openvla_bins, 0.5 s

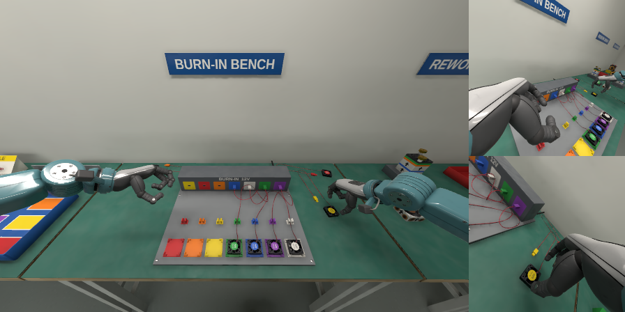R 367 169 561, 0 78 63, -18 -62 76, 34, tips 15 13 124, 15 80 125, 7 44 74. L -191 106 453, 76 63 15, -32 57 -76, 14, tips 17 -26 106, 17 -67 107, 6 -43 75. Base. Head 0 37. Camera 520, 0 -80 -60

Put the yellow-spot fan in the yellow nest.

128 149 144 128 137 135 91 128 128 128 128 128 128 128 128 128 128 128 128 128 128 128 38 128 128 128 128 128 128 128 128 128 128 128 128 128 128
